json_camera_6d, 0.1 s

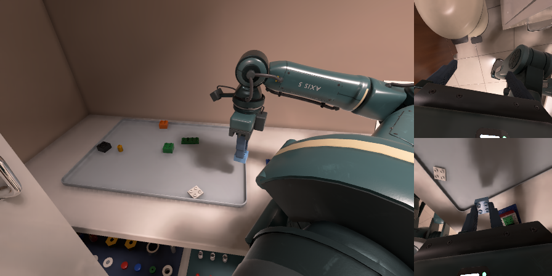R 92 31 506, 1 81 58, 40 -54 74, 24. L -262 689 204, -8 86 50, 53 -38 75, 110. Base. Head -50 36. Camera 1206, 0 -81 -58
{"right": {"position": [0.092, 0.031, 0.506], "rotation": [-0.917, -0.227, 0.327, 0.399, -0.536, 0.744], "gripper": 0.024}, "left": {"position": [-0.262, 0.689, 0.204], "rotation": [-0.843, -0.325, 0.429, 0.532, -0.384, 0.755], "gripper": 0.110}, "base": [0.000, 0.000, 0.000], "head": [-0.872, 0.624]}

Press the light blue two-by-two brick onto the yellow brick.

{"right": {"position": [0.144, 0.028, 0.508], "rotation": [-0.942, -0.189, 0.276, 0.334, -0.547, 0.768], "gripper": 0.014}, "left": {"position": [-0.262, 0.689, 0.203], "rotation": [-0.843, -0.325, 0.429, 0.532, -0.383, 0.755], "gripper": 0.110}, "base": [0.000, 0.000, 0.000], "head": [-0.870, 0.624]}
